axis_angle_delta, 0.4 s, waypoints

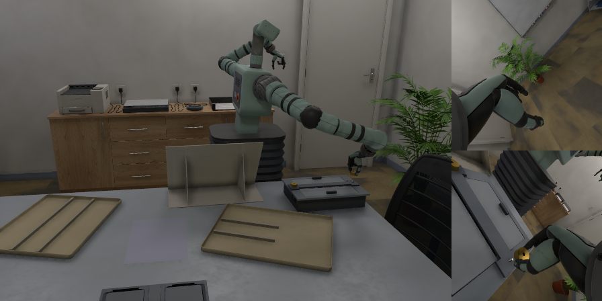R 376 -468 128, 0 1 -100, -30 95 1, 12, tips 13 22 104, 13 56 106, 5 37 53. L 261 462 489, 0 0 -100, -100 0 0, 34, tips 12 -7 105, 12 -72 105, 5 -37 62. Base. Camera -380 -1950 742, 12 94 -31, 99 -12 0

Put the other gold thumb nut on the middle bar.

right position: 0.1 0.1 -2.5; rotation: -0.84 0.52 0.15 0.2; gripper: 0.0; thumb: 0.1 1.7 -0.4; index: 0.3 -1.7 -0.5; middle: 0.0 0.0 0.0
left position: 0.0 0.0 0.0; gripper: 3.4; thumb: 0.0 0.1 0.0; index: 0.0 -0.1 0.0; middle: 0.0 0.0 0.0
base: 0.0 0.0 0.0
